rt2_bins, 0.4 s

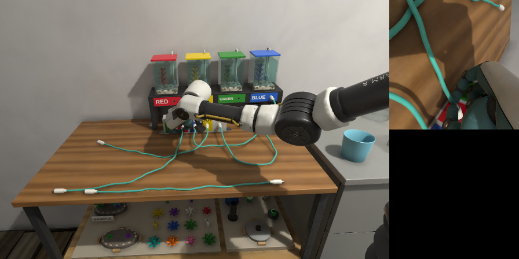R 556 -628 29, -9 -66 -75, 95 16 -26, 0, tips 20 37 105, 21 54 107, 7 45 63, -10 43 56, -22 42 51. Base. Camera 378 158 466, 14 -87 -48, -99 -14 -4

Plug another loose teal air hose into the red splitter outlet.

0 118 170 140 126 129 107 215 127 116 132 126 144 131 128 127 134 128 127 131 128 128 131 128 128 128
